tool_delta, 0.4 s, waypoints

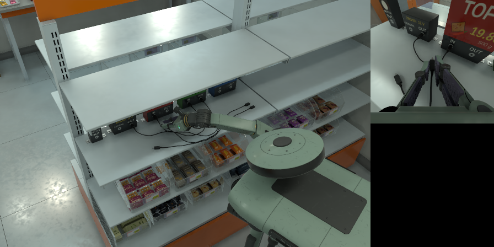R -82 1170 1284, -71 56 42, 48 -5 88, 12. Base. Camera 1251, 1 67 74, 100 -1 0

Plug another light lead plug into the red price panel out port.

R486565502480499537488
